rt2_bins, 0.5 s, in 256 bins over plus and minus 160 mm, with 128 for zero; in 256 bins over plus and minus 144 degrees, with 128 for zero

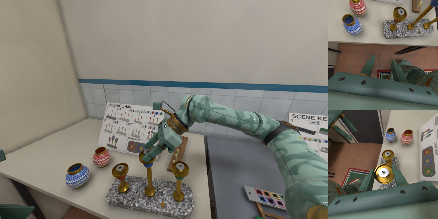R 471 -182 226, 37 60 -71, 86 -51 1, 48. L 483 97 180, 23 -45 -86, -89 -46 0, 45. Base. Head -36 20. Camera 202 -55 480, 76 -55 -34, -59 -81 0

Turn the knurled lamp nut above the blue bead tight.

0 128 129 142 123 131 130 145 128 128 128 128 128 128 151 128 128 128 128 128
